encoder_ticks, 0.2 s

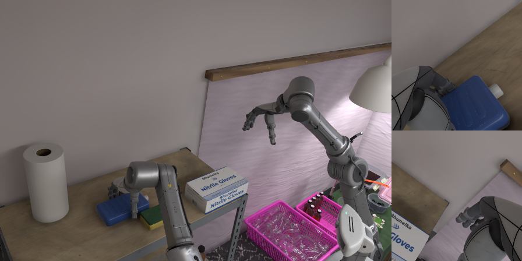R joints 160 22 -97 34 124 -106 47, 485 66 256, 0 0 -100, 100 0 0, 104, tips 9 -10 133, 25 112 135, 7 113 135, -11 113 131. L joints 132 86 -101 78 106 -81 17, 628 514 22, 0 0 -100, -100 -1 0, 104, tips 9 10 133, 25 -112 135, 6 -113 135, -11 -113 131. Torso joints 930. Camera -140 947 805, 65 -60 -47, -63 -77 11
3870,2293,943,2430,3461,841,2579,104,9,-10,133,25,112,135,7,113,135,-11,113,131,3544,3028,898,2930,3256,1132,2244,104,9,10,133,25,-112,135,6,-113,135,-11,-113,131,930

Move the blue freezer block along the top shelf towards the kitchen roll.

3870,2293,943,2430,3461,841,2579,104,9,-10,133,25,112,135,7,113,135,-11,113,131,3544,3028,898,2930,3256,1131,2244,99,10,5,134,25,-107,136,7,-108,135,-11,-108,131,930
